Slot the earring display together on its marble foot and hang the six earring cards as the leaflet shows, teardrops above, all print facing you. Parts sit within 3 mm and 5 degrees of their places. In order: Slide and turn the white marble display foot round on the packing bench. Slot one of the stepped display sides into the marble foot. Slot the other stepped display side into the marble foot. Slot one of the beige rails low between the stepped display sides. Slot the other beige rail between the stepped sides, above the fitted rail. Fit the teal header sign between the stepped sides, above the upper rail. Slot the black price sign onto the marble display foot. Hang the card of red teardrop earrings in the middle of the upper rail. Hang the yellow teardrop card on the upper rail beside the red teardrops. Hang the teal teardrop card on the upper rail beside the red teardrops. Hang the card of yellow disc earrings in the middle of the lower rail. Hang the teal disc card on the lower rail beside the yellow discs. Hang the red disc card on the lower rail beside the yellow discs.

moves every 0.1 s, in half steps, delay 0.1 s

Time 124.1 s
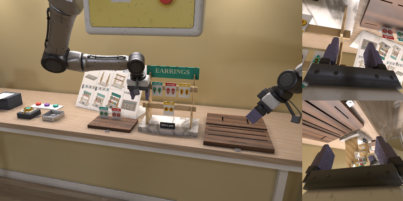C519 R598591470455582537436499423094e649487416 L488592527508594533403500523057e401541505

L402520549500502500500
L404520551
L404522551
L406522553
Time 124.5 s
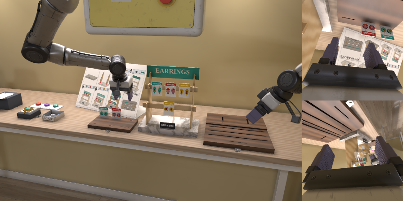C519 R598591470455582537436499423094e649487417 L464597539508594533403500524059e385530502

L408526551
L412534549500502500500
L429540539e486480501
L454542524
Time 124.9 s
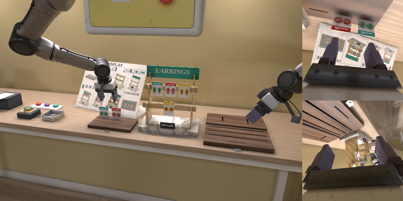C519 R598591470455582537436499423094e649487417 L445603549509594532403500525059e377523499

L479532512
L494518502
L498504500
hold
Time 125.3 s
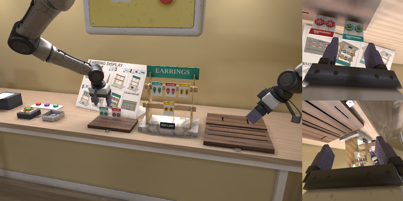C519 R598591470455582537436499423094e649487417 L439610553509594532403500525059e377523500

hold
L500514502
L500526502
L502530500
